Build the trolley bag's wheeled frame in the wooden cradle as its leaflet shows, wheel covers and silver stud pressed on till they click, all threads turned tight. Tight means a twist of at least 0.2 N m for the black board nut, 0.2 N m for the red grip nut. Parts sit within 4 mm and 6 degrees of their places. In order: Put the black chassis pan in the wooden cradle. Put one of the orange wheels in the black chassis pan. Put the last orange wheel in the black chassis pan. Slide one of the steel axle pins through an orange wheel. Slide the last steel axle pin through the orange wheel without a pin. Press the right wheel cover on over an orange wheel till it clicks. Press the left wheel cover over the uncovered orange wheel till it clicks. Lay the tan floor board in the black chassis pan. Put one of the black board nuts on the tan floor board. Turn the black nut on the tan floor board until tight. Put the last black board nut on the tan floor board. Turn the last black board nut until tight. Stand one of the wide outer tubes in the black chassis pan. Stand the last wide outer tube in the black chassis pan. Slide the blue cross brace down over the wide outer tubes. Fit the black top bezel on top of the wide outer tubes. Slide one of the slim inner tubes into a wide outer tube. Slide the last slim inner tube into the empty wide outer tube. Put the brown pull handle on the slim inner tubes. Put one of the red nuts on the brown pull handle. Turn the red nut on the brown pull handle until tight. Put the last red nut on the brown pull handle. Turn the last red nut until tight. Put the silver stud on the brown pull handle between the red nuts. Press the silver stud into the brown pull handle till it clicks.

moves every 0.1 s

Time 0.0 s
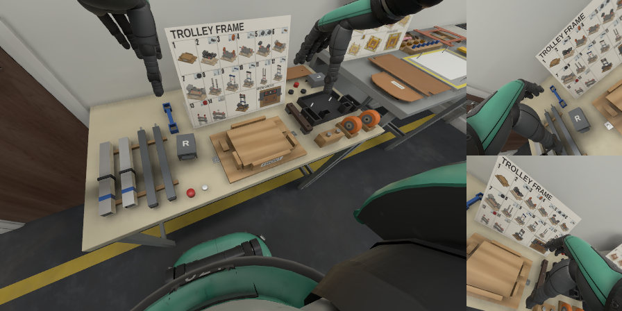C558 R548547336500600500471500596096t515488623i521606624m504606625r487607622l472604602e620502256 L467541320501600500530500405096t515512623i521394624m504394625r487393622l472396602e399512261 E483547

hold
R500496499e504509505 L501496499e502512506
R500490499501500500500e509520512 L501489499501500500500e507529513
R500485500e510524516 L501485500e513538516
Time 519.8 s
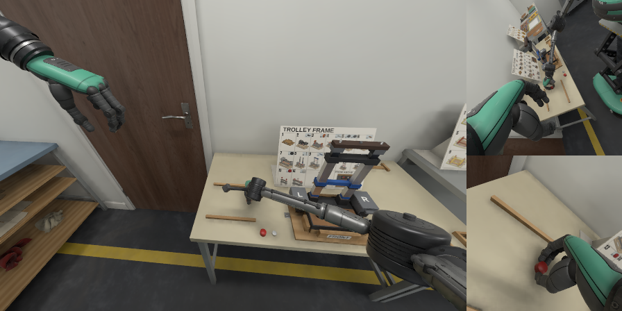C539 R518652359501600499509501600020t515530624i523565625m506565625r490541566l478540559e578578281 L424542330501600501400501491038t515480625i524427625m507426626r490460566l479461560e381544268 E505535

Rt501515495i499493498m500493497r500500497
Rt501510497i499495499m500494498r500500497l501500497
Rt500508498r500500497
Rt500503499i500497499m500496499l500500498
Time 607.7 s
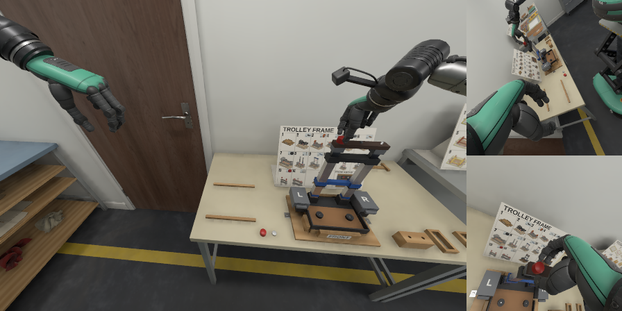C539 R584561351500600499538501593031t515524625i524570626m506571626r490540565l479539559e620528256 L424542330501600501400501491038t515480625i524427625m507426626r490460566l479461560e381543268 E505535

R500479500
R500481500
R500488500
R500495500
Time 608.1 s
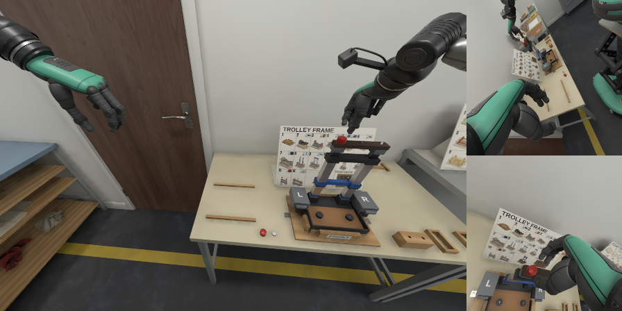C539 R584554351499600499538501593031t515524625i524570626m506571626r490540566l478539559e619526257 L425542330501600501400501491038t515480625i524427625m507426626r490460566l479461560e381543268 E505535

hold
hold
hold
R486504497500495500500t500496500i500503500m500503500
R471507495500490500500
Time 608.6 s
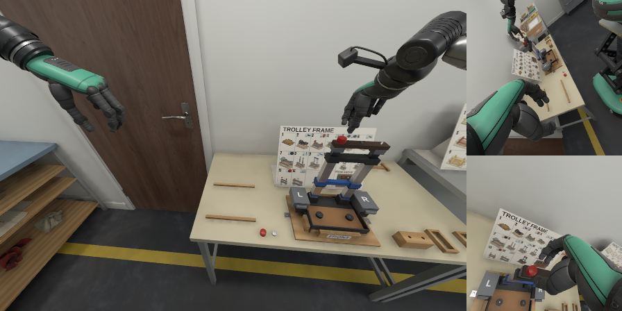C539 R582555351499600499536501593033t515523625i524571626m507571626r490540566l478539559e619526257 L424542330501600501400501491038t515480625i524427625m507426626r490460566l479461560e381543268 E505535

R457511493499485500500
R450512492499482500500e495500509
R447517490499481500500e495500509
R449520488500481500500e495502509
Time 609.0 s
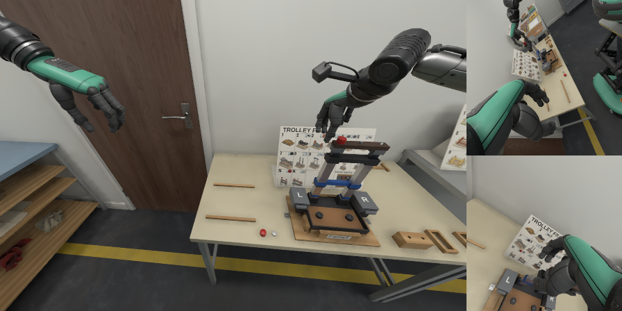C539 R563560348500600498514502599038t514520625i524573626m507573626r490540566l478539559e617526261 L425542330501600501400501491038t515480625i524427625m507426626r490460566l479461560e381543268 E505535

R456529485500482501500e498508506
R463536484500483501500e500511503
R473544482500485502500e504514497
R481548481500487502500
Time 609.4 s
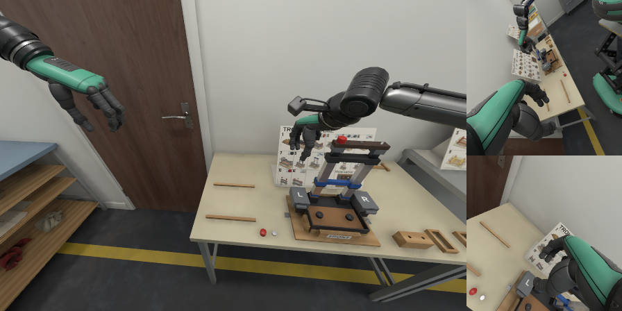C539 R548573342500600499490501599038t514520625i524573626m507573626r490540566l478539559e617530263 L424542330501600501400501491038t515480625i524427625m507426626r490460566l479461560e381543268 E505535

R488550480500489502500
R491551480501490502500
R492551481501491502500
R491552481501491501500
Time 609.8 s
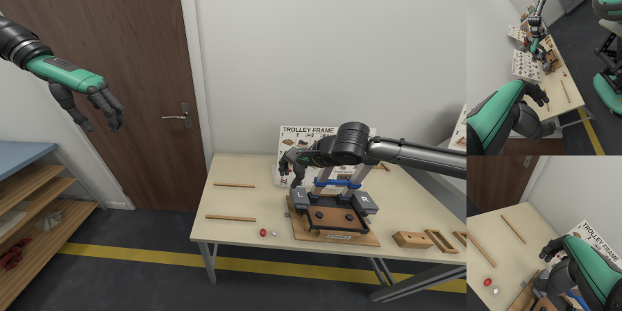C539 R543594334498600499476500597038t514520625i524573626m507573626r490540566l478539559e619538259 L424542330501600501400501491038t515480625i524427625m507426626r490460566l479461560e381543268 E505535

R489552482501489501500e501516497
R487552482500487500500
R485551484500486500500
R482550485501484499500
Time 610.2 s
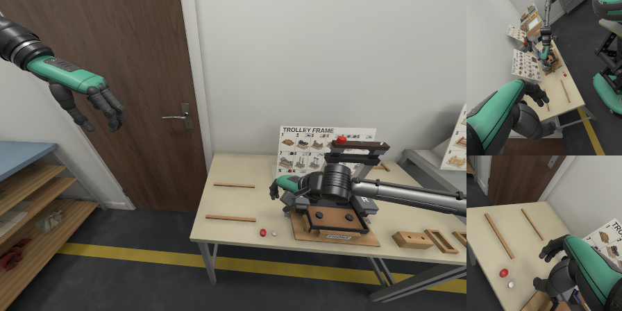C539 R538615327498600499459500591038t514520625i524573626m507573626r490540566l478539559e619545260 L425542330501600501400501491038t515480625i524427625m507426626r490460566l479461560e381543268 E505535

R480548486501483499500
R480544488500483498500e488515515
R483536491500486498500e488511515
R487526494501489499500
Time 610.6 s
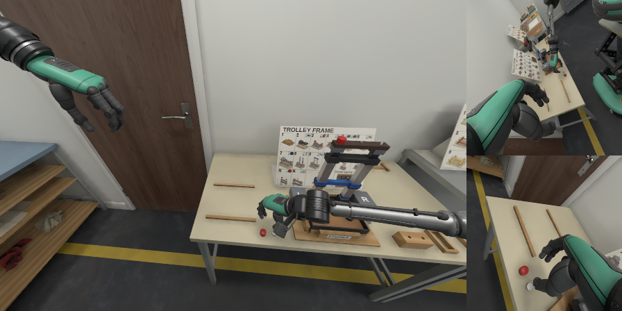C539 R531633322501600499440501580038t514520625i524573626m507573626r490540566l478539559e614551265 L424542330501600501400501491038t515480625i524427625m507426626r490460566l479461560e381543268 E505535

R493514496501494500500
R498505498500498500500
hold
hold
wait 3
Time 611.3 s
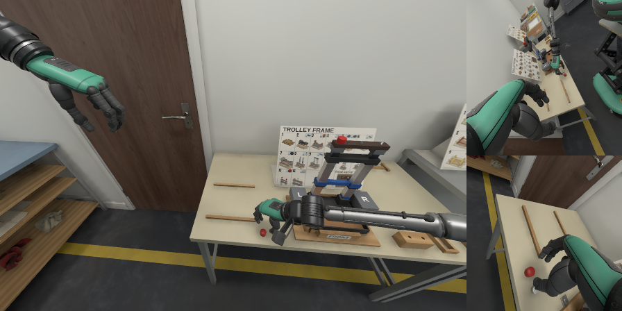C539 R529637321501600500436501577038t514520625i524573626m507573626r490540566l478539559e613553266 L425542330501600501400501491038t515480625i524427625m507426626r490460566l479461560e381543268 E505535

R500499501
hold
hold
hold
R500510500
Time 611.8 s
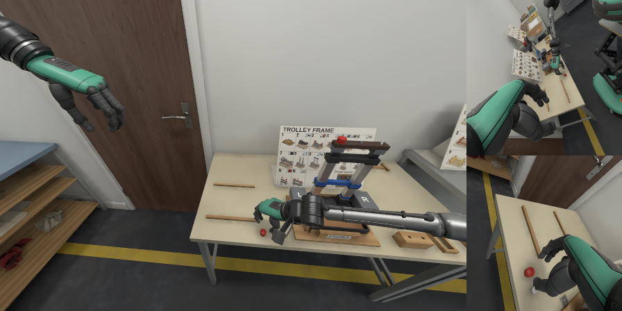C539 R529637322501600500436501577038t514520625i524573626m507573626r490540566l478539559e613553267 L425542330501600501400501491038t515480625i524427625m507426626r490460566l479461560e381543268 E505535

R500519500
R500525500
R500523500
R500520500500499500500
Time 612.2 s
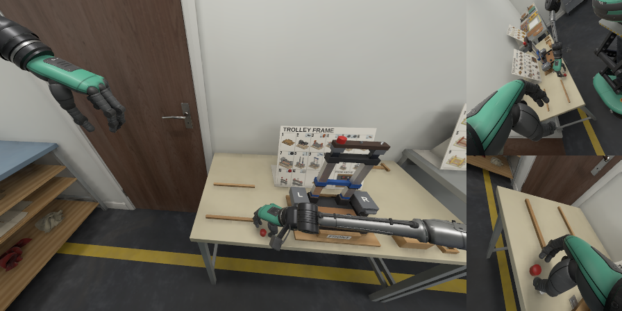C539 R529647322501600500436501576038t514520625i524573626m507573626r490540566l478539559e611557267 L424542330501600501400501491038t515480625i524427625m507426626r490460566l479461560e381543268 E505535

R500515500
R500513500
R500512499
R500507500
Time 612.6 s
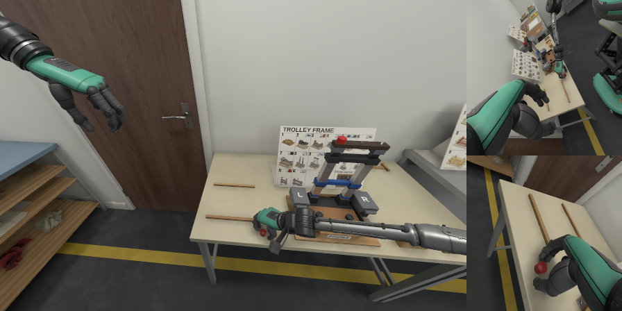C539 R529652322502600500435501576038t514520625i524573626m507573626r490540566l478539559e609561268 L424542330501600501400501491038t515480625i524427625m507426626r490460566l479461560e381543268 E505535

hold
hold
Rt501505500i500496500m500496500
Rt501507500i500494500m500494500
Ri500494500m500494500
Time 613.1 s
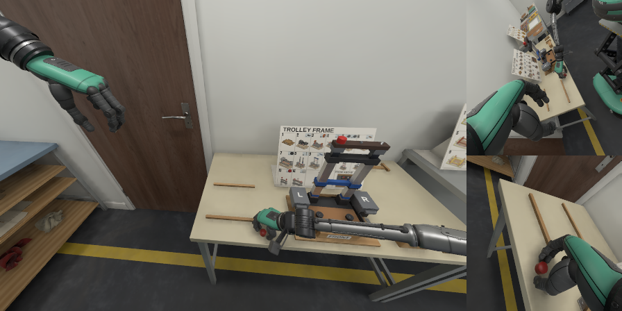C539 R529652322501600500435501576031t515524625i524569626m506570626r490540566l478539559e609561268 L424542330501600501400501491038t515480625i524427625m507426626r490460566l479461560e381543268 E505535

Rt500502499i500499499m500498499
Rt500509498i499495499m500495498r500500499l500500499
Rt500502500i500498500m500498500r500500501l501500500
Rt500504499i500498500m500497499r499500500
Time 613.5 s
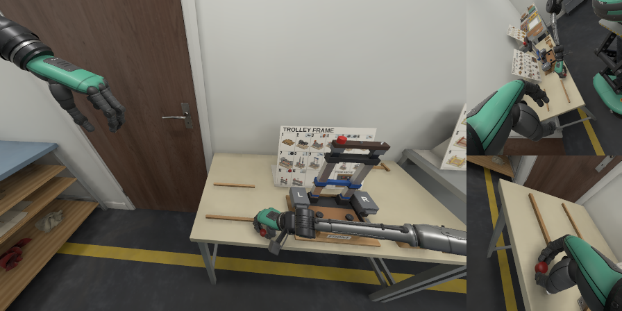C539 R529652322501600500435501576021t515530624i523565625m507566625r490540566l479539559e609561268 L424542330501600501400501491038t515480625i524427625m507426626r490460566l479461560e381543268 E505535

Rt501511497i499496499m499494498r500500497l500500498
Rt501515495i499493498m499493497r500500497l500500497
Rt501512496i499495498m500494498r500500497
Rt500510497i499493498m500493498r500500497l501501498
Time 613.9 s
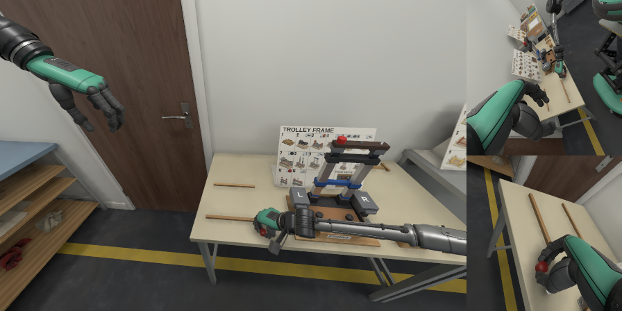C539 R529652322501600500435501576017t516532623i523564625m506565624r490540563l479539557e609561268 L424542330501600501400501491038t515480625i524427625m507426626r490460566l479461560e381543268 E505535

Rt500509498i499494499l501501498
R500499500t500512496i499492498m500492497r500500497l500501498
Rt501522492i499488496m500488495r500500497l500500498
Ri499489497l500500498
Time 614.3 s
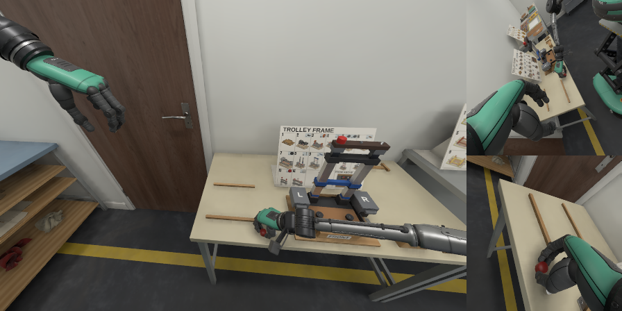C539 R529652322501600500435501576016t516532623i524563625m506564624r490540559l479540554e609561268 L424542330501600501400501491038t515480625i524427625m507426626r490460566l479461560e381543268 E505535

Rr500501498l500501498
R500499500t501521493r500501498l500501498
R500495500t501519494i498491497m500490496
R500490500t501517495i498492498m500491497r500501499
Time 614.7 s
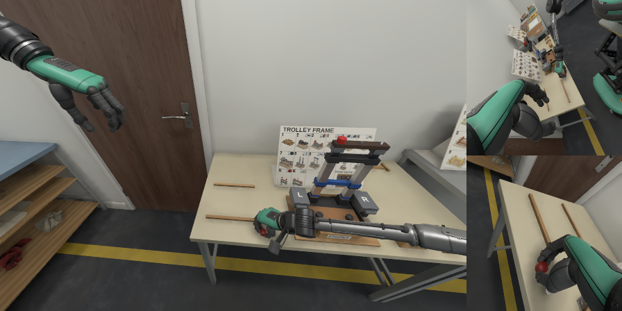C539 R529651322501600500435501576016t515532623i524563625m506564624r490541557l478541551e609561268 L424542330501600501400501491038t515480625i524427625m507426626r490460566l479461560e381543268 E505535

R500486499t501514495i498493497m500492497e504490500
R500484499t500513496i499494498m499493498r499501499e504489500
R500483500t500511497i499495498r499501499e505489499
R500484500e504491499
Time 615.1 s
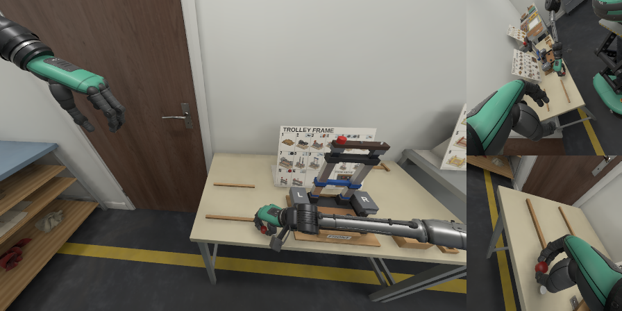C539 R529645322501600500435501576017t515532624i524563625m506564625r490542556l478541551e611557267 L425542330501600501400501491038t515480625i524427625m507426626r490460566l479461560e381543268 E505535

R500489500e503494499
Re501497500
hold
hold
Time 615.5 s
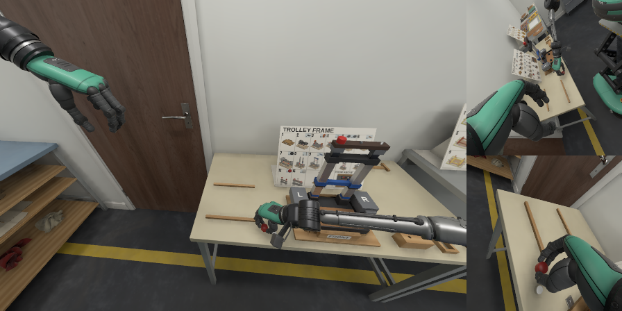C539 R529642322501600500435501576017t515531624i524563625m506564625r490542556l478541551e612555267 L424542330501600501400501491038t515480625i524427625m507426626r490460566l479461560e381543268 E505535

hold
R509487501501499500500
R520474503501498500500
R530461505501497500500
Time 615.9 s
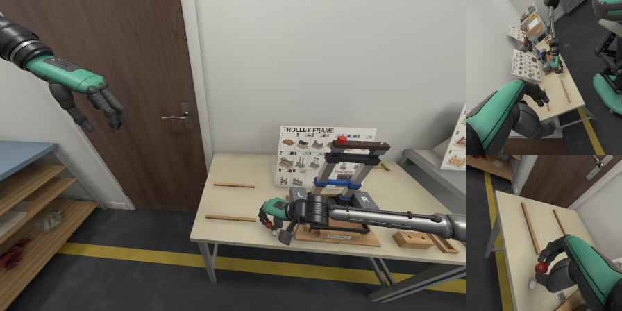C539 R534636323501600501434500575017t515531624i524563625m506564625r490542556l478541551e614552265 L425542330501600501400501491038t515480625i524427625m507426626r490460566l479461560e381543268 E505535

R533456505501497500500
R535452506502496499500
R536452506501496499500
R536452506501496499500
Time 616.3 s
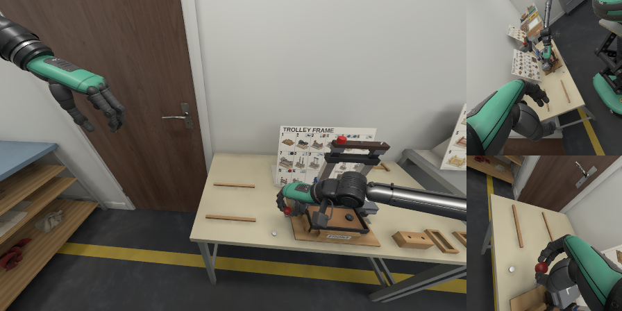C539 R548617325502600503430499571017t515531624i524563625m506564625r490542556l478541551e622541254 L424542330501600501400501491038t515480625i524427625m507426626r490460566l479461560e381543268 E505535

R536452506501496499500
R536451506501496499500
R536451507501496499500
R536452507501496499500
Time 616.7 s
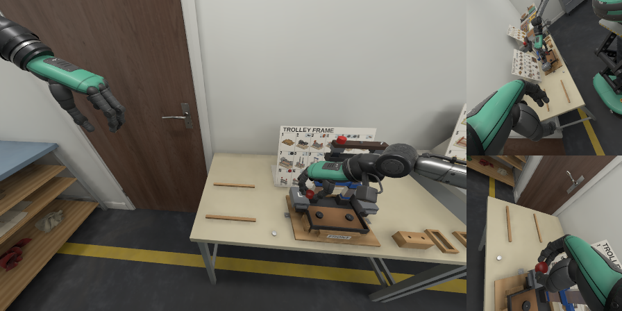C539 R562598328503600506426498567017t515531624i524563625m506564625r490542556l478541551e626537242 L424542330501600501400501491038t515480625i524427625m507426626r490460566l479461560e381543268 E505535

R537452507501496499500
R537452506501496499500
R537452507501496499500e502492491
R538453509501496499500e500490497 Le500501500
